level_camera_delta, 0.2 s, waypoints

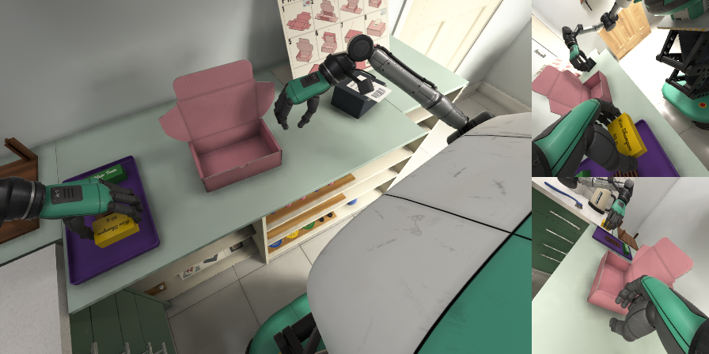R 59 461 474, -17 99 -4, -97 -17 -19, 26, tips 15 26 124, 21 68 125, 4 68 126, -12 68 122, -27 70 110. L -316 461 198, 0 100 1, -89 0 -45, 70, tips 15 -1 125, 21 -86 125, 4 -86 125, -13 -86 121, -27 -83 110. Base. Camera 1464, -2 83 56, 100 3 0

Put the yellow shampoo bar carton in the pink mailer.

R500500500500500500501t500500500i501500501m500500500r500500500l500500500 L532486543499501499485t501484501i500509500m500505499r500501500l500500500 B500500500
